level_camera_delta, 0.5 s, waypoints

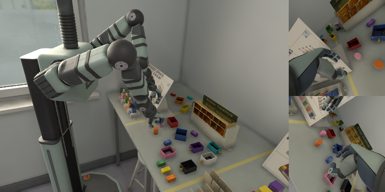R 67 581 789, -1 100 -1, 77 1 64, 12, tips 14 22 91, 14 57 91, 6 37 63, -8 34 56. L 70 560 1001, -13 98 -18, -73 -22 -64, 40, tips 13 -13 105, 20 -66 105, 5 -66 105, -9 -33 56. Base. Camera 708, 1 46 89, 100 -2 0

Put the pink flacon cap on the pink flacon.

R500500500500500500499t500499500i500500500m500500500r500500499 L545492472515562481501t500500500i500500500m500501500r500500500 B500500500
